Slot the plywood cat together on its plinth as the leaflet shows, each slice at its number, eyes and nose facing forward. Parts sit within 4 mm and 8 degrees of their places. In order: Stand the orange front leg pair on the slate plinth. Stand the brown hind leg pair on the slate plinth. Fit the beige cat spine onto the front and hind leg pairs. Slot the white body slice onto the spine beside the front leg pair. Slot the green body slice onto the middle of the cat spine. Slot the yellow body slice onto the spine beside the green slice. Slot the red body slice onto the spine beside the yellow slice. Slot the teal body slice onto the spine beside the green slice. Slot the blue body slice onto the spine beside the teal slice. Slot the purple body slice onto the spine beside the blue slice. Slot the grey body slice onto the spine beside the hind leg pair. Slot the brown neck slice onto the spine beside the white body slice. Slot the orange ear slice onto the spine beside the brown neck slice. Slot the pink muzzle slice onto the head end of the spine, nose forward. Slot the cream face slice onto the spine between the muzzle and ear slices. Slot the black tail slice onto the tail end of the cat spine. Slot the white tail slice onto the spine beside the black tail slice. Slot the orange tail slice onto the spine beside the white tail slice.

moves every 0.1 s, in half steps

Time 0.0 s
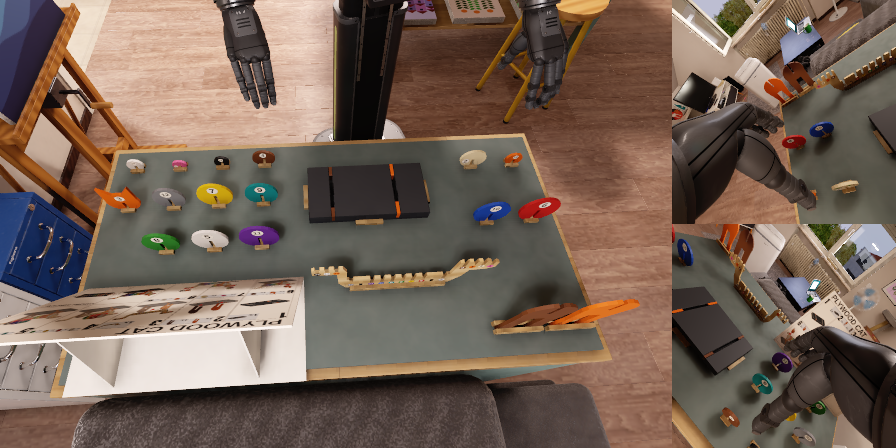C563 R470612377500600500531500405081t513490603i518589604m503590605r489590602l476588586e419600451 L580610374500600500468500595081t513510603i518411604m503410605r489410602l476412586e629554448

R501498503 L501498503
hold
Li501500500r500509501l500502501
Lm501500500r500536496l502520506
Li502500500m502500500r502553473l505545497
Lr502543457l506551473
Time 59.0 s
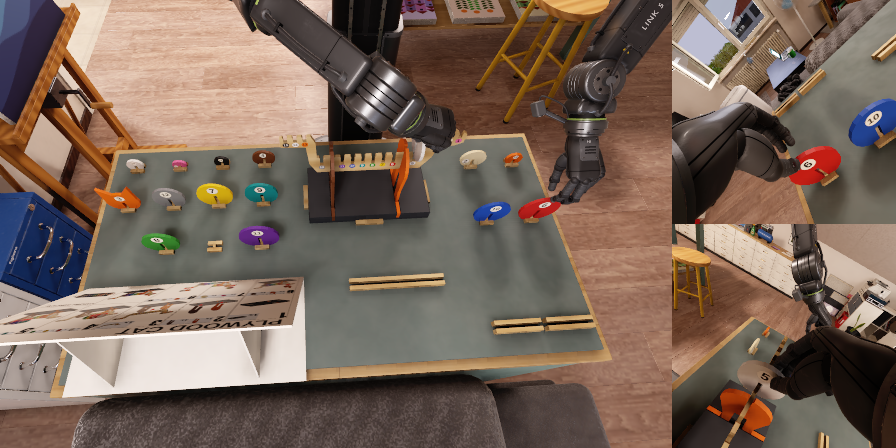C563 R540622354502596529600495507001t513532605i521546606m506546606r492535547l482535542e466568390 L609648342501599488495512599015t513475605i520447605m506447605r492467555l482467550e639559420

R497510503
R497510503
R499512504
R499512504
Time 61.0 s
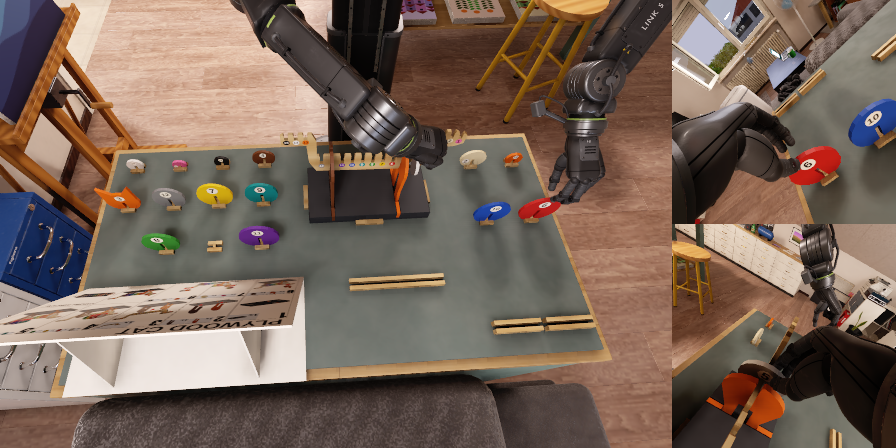C563 R540633354503596529600495507001t513532604i520545605m506545606r491536547l482535542e470574392 L609648342501599488495512599015t513475605i520447605m506447605r492467555l482467550e639559420

hold
Rt501511496i498495498m499495497
Rt500504499i499498499m500498499
Rt500499500i500501500m500501500
Rt500499500i501502500m500501500
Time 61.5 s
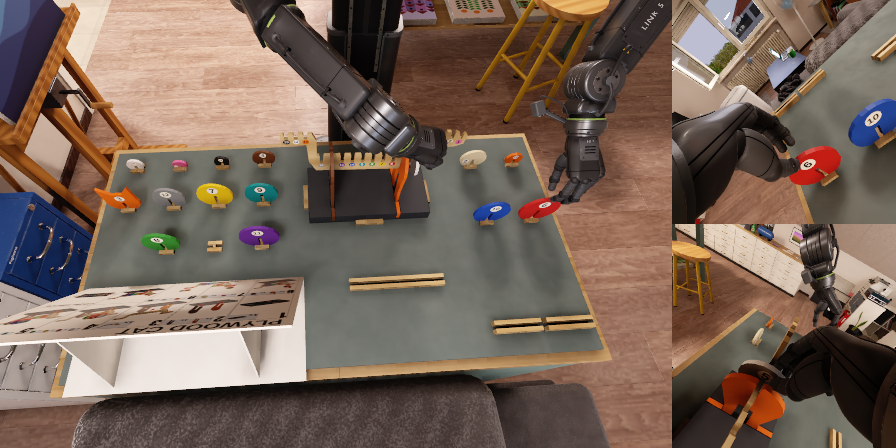C563 R540633354502596529600495507002t513531604i520545605m506546605r491536547l482535542e470574392 L609648342501599488495512599015t513475605i520447605m506447605r492467555l482467550e639559420

Rt500498500i501503500m500502500
R499498504t500497500i500504500m500503500
R500496504t500494500i500506501m500504500
R501490503t500493500i500507501
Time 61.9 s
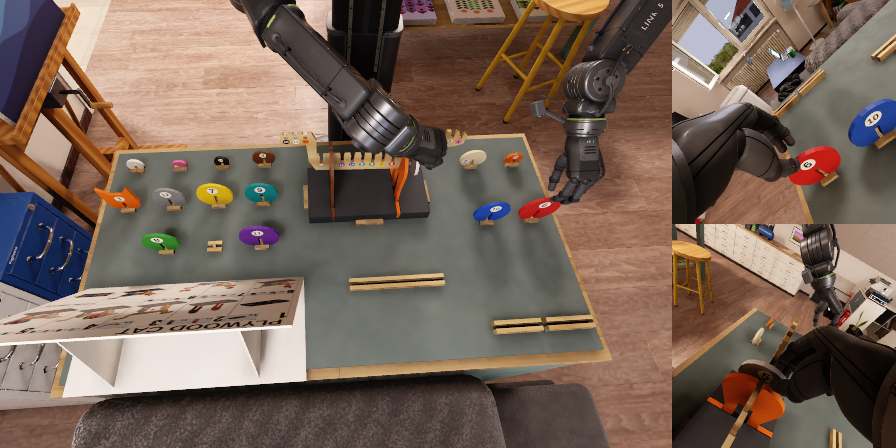C563 R540634354502596529600496508004t513531604i520545604m506549605r491536547l482535542e470574392 L609648342501599488495512599015t513475605i520447605m506447605r492467555l482467550e639559420

R501480498t500493501i501508502e506486496
R499468493m500501500e504478495
R499448487t500501500i500501500m500502500r500500501l500500501e508470490
R493432480500502500500t500501500m500502500l501498502e502464490
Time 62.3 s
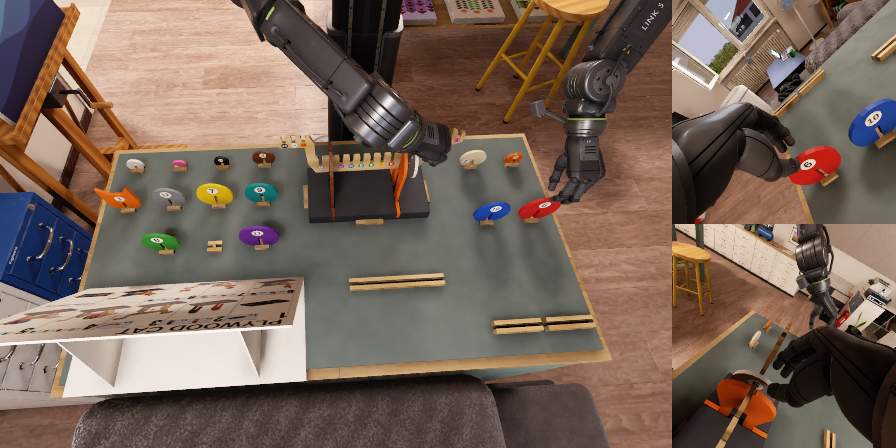C563 R540628352502596529600495507016t513524604i520553606m506552606r491536547l482535542e470570390 L609648342501599488495512599015t513475605i520447605m506447605r492467555l482467550e639559420

R467434474498514499500r500498505l500499503e465464490
R434450472496528500500r500499503l500499505
R403478472494538504500r500499506l500499504
R386502478492542503500l500500503
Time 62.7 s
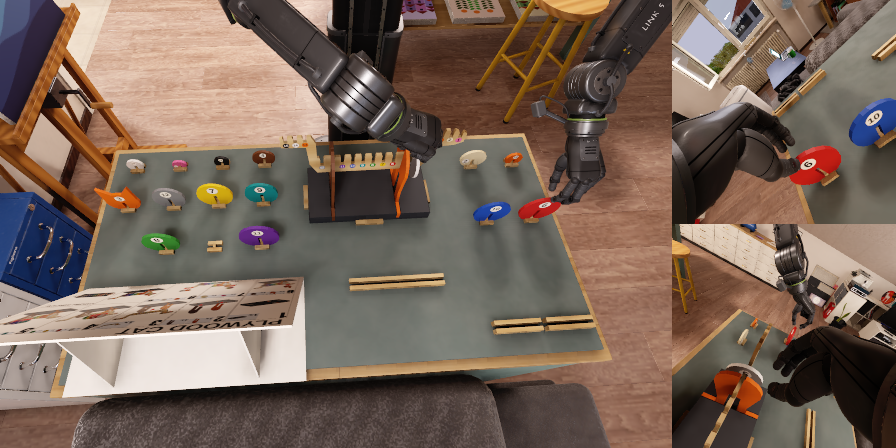C563 R534620347505596527600496497015t513525604i520553605m506553606r491534551l481534547e458564390 L610648342501599488495512599015t513475605i520447605m506447605r492467555l482467550e639559420

R380520482492542503500
R380530482492542503500l501500501e400500535
R382532483494542504500r500500501e412498536
R382532483492542503500e417496540
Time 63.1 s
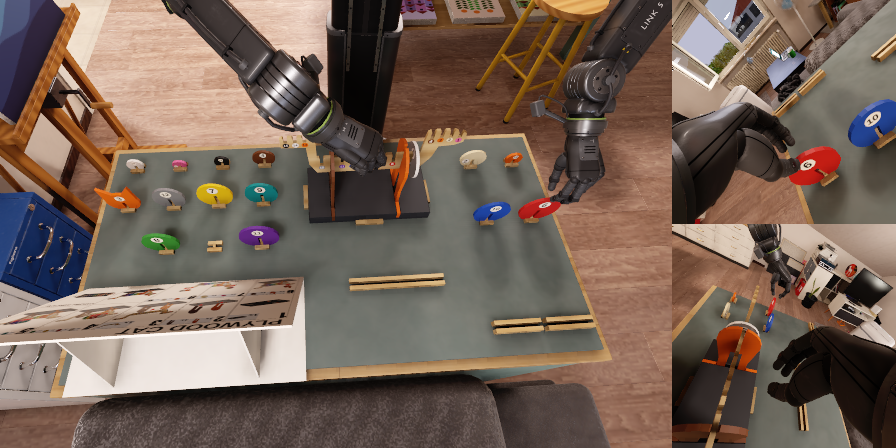C563 R512623343509598520596498470015t513525604i520553605m506553606r491534555l482533549e438564396 L609648342501599488495512599015t513475605i520447605m506447605r492467555l482467550e639559420

R382532483491542505500l500500501
R380532482491542505500
R379534484491542505500
R381534485492542503500
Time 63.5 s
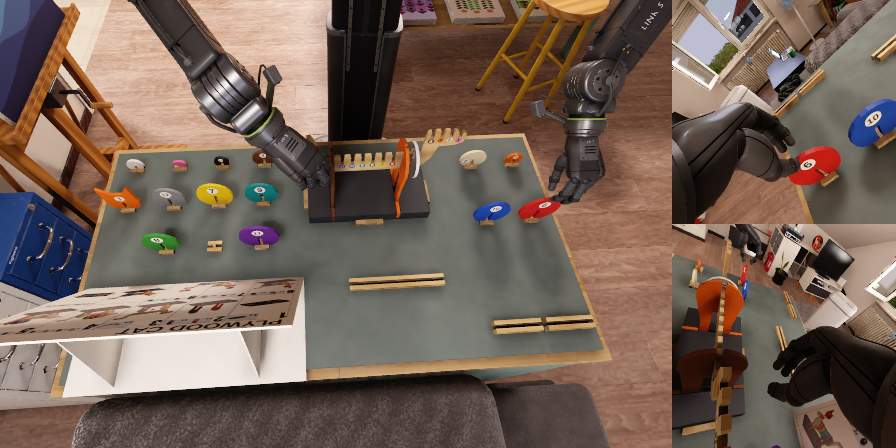C563 R488630338511599512582498444015t513525604i520553605m506553606r491534556l482533550e425564404 L609648342501599488495512599015t513475605i520447605m506447605r492467555l482467550e639559420

R382532483492542503500e456498536
R383532481491542505500
R384532482491542505500
R384532482491542505500
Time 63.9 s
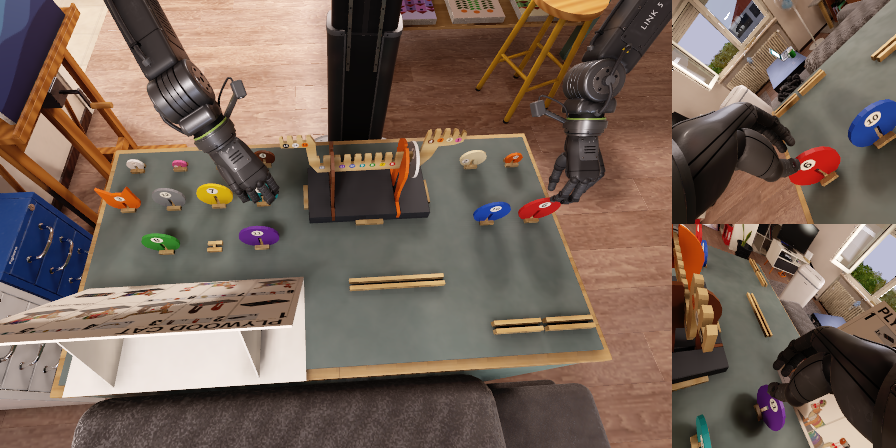C563 R467636335510599504565496424015t513525604i520553605m506553606r491534556l482533550e417564411 L609648342501599488495512599015t513475605i520447605m506447605r492467555l482467550e639559420

R384532482491542505500
R383532481491544505500
R384532482491544505500e490504515
R384534482491542505500e495506507
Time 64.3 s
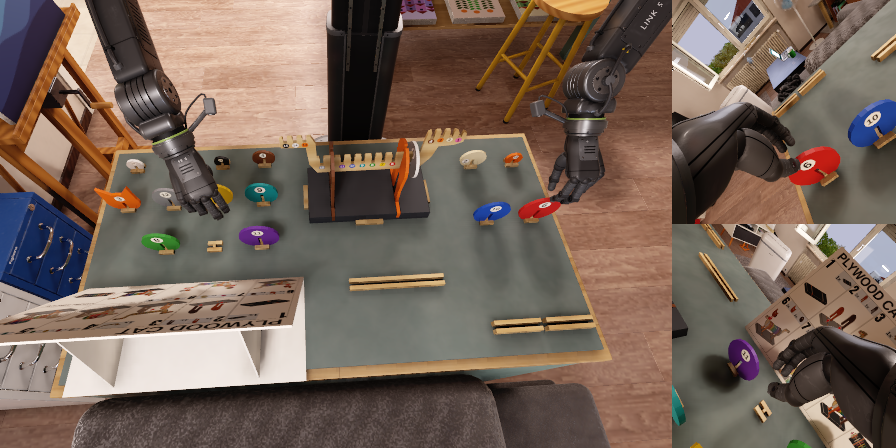C563 R446643331508600497542494409015t513525604i520553605m506553606r491534556l482533550e413565416 L609648342501599488495512599015t513475605i520447605m506447605r492467555l482467550e639559420

R384534482491542505500e501510503
R387532481491542505500e506516500
R399528483493538506500e511518494
R413524487494532504500e514520491
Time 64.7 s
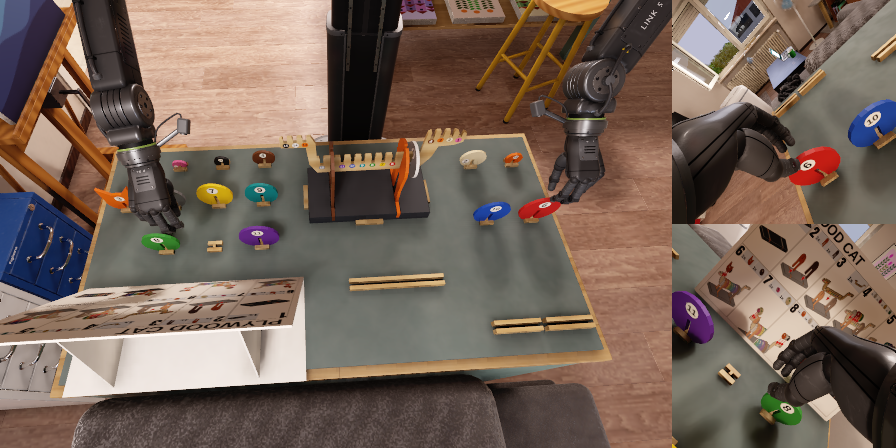C563 R426649327504599491518490402015t513525604i520553605m506553606r491534556l482533550e413567416 L609648342501599488495512599015t513475605i520447605m506447605r492467555l482467550e639559420

R433518490494524504500
R452512492495518502500
R475508497
hold
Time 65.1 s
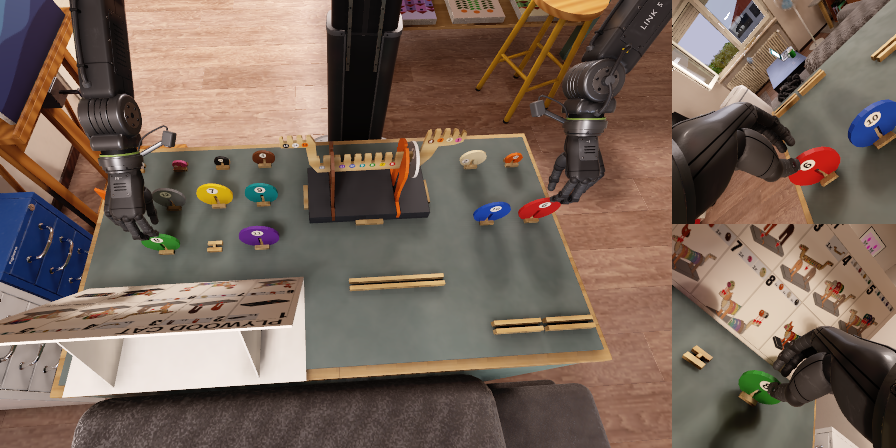C563 R416651325501599488506488401015t513525604i520553605m506553606r491534556l482533550e415570416 L609648342501599488495512599015t513475605i520447605m506447605r492467555l482467550e639559420

hold
R501498503
hold
R501498503500502500500
hold
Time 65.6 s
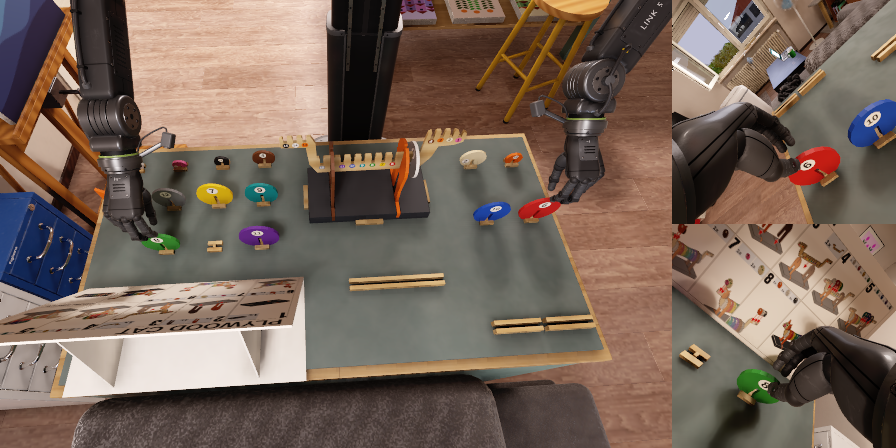C563 R415652325501599488505487401015t513525604i520553605m506553606r491534556l482533550e415570415 L609648342501599488495512599015t513475605i520447605m506447605r492467555l482467550e639559420

hold
hold
hold
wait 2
R502496505
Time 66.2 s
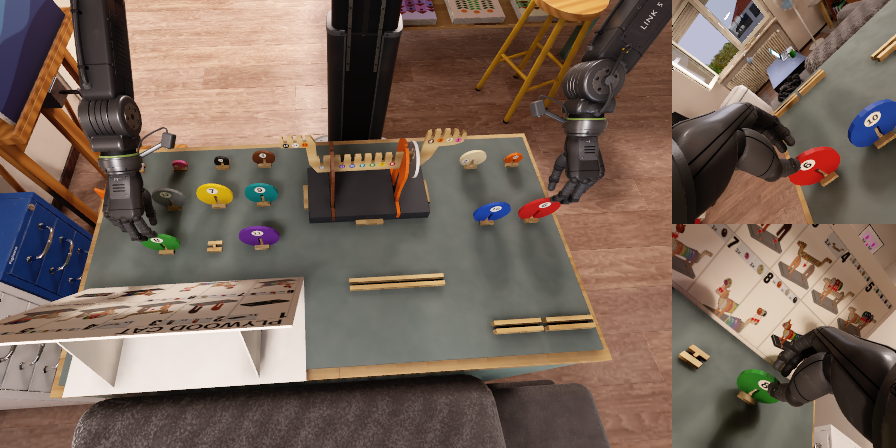C563 R415652324501599488505488401015t513525604i520553605m506553606r491534556l482533550e415570415 L609648342501599488495512599015t513475605i520447605m506447605r492467555l482467550e639559420

hold
hold
hold
R501506496
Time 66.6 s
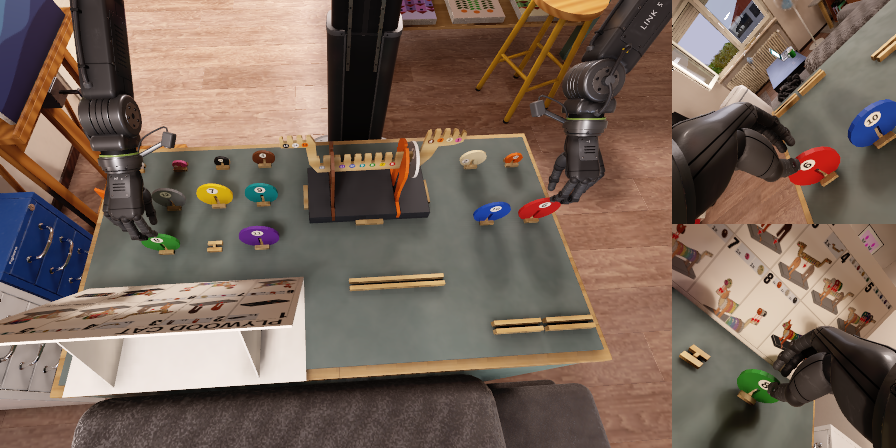C563 R415652325501599488505487401015t513525604i520553605m506553606r491534556l482533550e415570415 L609648342501599488495512599015t513475605i520447605m506447605r492467555l482467550e639559420

R500514494499498502500t500503500i500497500m500496500
R500522494t500505500i500495500m500494500
R501524498m500494500
R500518500500500500500t500505500i500495500m500494500
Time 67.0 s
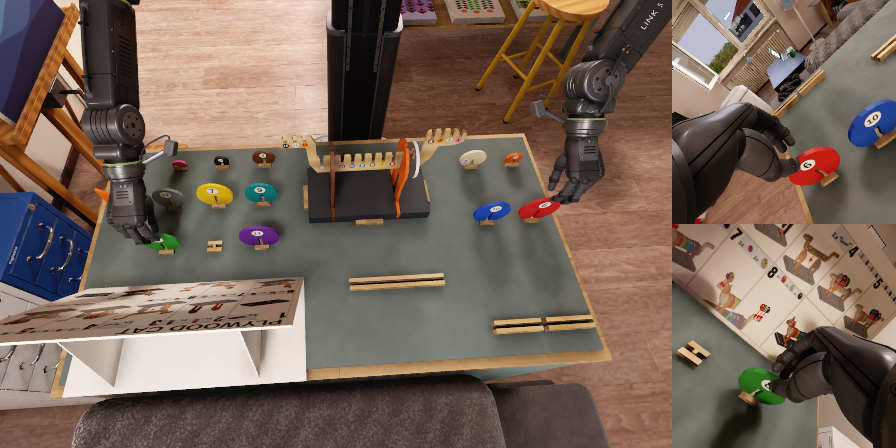C563 R415656323500599488506488401006t513530604i520548605m506547606r491534556l482533550e418575415 L609648342501599488495512599015t513475605i520447605m506447605r492467555l482467550e639559420

R501510503t500504500i500495500m500494500
Rt499500500i500495500m500499499
R500502504t500504499i499499499m499497498
R501500503t501510496i498498498m499495497r500500499l501500499
